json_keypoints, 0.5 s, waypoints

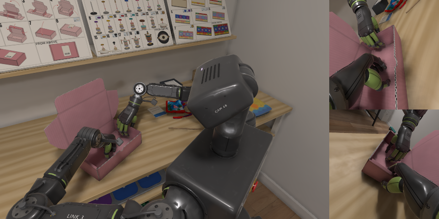R 526 -149 778, 0 0 -100, -4 100 0, 4, tips 15 52 121, 21 70 125, 4 71 124, -13 71 121, -27 72 109. L 495 4 767, 0 -1 -100, -48 87 -1, 32, tips 15 -24 124, 21 -71 125, 4 -71 125, -13 -71 121, -27 -73 109. Base. Camera -78 387 1466, 49 -66 -57, -80 -61 2
{"right": {"points": [524.9, -149.4, 897.7, 526.0, -160.8, 777.6, 525.1, -136.9, 777.7], "thumb": [15.4, 51.7, 120.9], "index": [20.7, 70.1, 124.6], "middle": [3.8, 71.2, 124.2], "ring": [-12.8, 71.3, 121.4], "little": [-27.1, 72.0, 108.9]}, "left": {"points": [495.0, 5.2, 887.5, 482.8, 27.3, 767.3, 508.2, -18.4, 767.7], "thumb": [15.0, -23.6, 124.1], "index": [20.8, -71.0, 125.4], "middle": [3.8, -70.7, 124.9], "ring": [-12.9, -70.8, 121.3], "little": [-27.2, -72.9, 108.8]}, "base": [0.0, 0.0, 0.000]}

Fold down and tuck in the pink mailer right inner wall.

{"right": {"points": [525.6, -152.0, 899.7, 526.8, -160.9, 779.6, 526.2, -140.9, 779.8], "thumb": [20.5, 77.0, 105.9], "index": [20.2, 49.6, 117.7], "middle": [4.1, 60.9, 120.4], "ring": [-12.0, 62.6, 118.6], "little": [-27.0, 70.0, 108.9]}, "left": {"points": [494.8, 6.9, 873.5, 486.8, 21.4, 753.4, 503.7, -9.0, 753.6], "thumb": [15.6, -30.0, 124.5], "index": [20.9, -68.6, 125.5], "middle": [3.8, -70.8, 124.9], "ring": [-12.9, -71.4, 121.4], "little": [-27.3, -72.5, 108.8]}, "base": [0.0, -0.2, -0.001]}
